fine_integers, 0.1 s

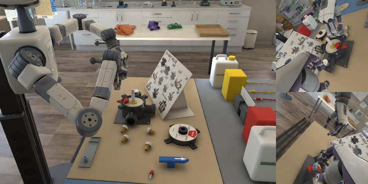R 441 -50 1015, 0 1 -100, 35 94 1, 30, tips 15 22 124, 24 67 125, 6 68 126, -10 42 56, -22 41 51. L 480 142 1022, 0 0 -100, -57 82 0, 35, tips 15 -22 124, 23 -71 125, 7 -72 125, -10 -40 66, -21 -40 59. Base. Camera 358 -1137 1552, 16 87 -47, 98 -19 -2
44105,-5037,101496,-5517,-30906,-155,2998,1512,2242,12432,2433,6712,12533,627,6767,12551,-1033,4213,5589,-2185,4145,5110,47984,14223,102246,9418,-29968,-32,3463,1520,-2184,12391,2346,-7119,12536,660,-7175,12503,-980,-4033,6607,-2099,-3956,5930,0,0,0

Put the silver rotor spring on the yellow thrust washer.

49078,-5256,102196,-5533,-30909,-165,1556,1697,4126,11956,2269,5661,12260,597,5821,12242,-1056,4241,5561,-2144,4141,5105,48016,14218,102228,9416,-29963,-22,3466,1505,-2180,12388,2351,-7178,12590,663,-7180,12499,-983,-4038,6623,-2071,-3958,5930,-3,17,4
